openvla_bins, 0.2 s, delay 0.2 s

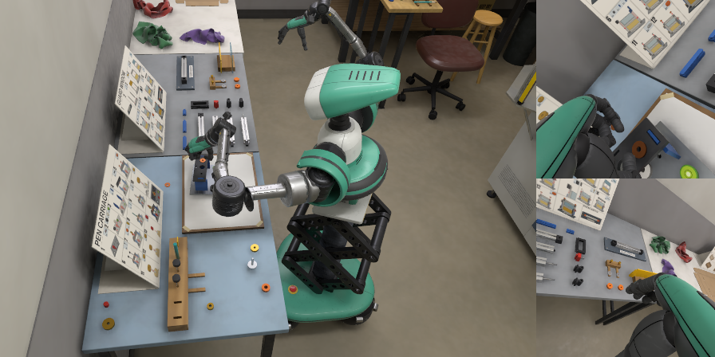R 106 -578 1852, -6 68 73, -92 -32 22, 96, tips 15 -12 123, 21 106 124, 4 106 125, -13 107 122, -28 104 102. L -264 -77 1673, -6 67 74, 98 19 -9, 17, tips 17 -25 106, 17 -70 108, 7 -44 74, -10 -41 65, -21 -39 59. Base. Camera 1286, 6 -68 -73

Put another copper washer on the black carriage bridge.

128 128 128 128 128 128 255 128 128 128 128 128 128 128 128 128 128 128 128 128 128 128 107 138 128 126 146 148 45 128 130 128 128 127 128 128 128 129 128 128 128 128 128 128 128 128 128
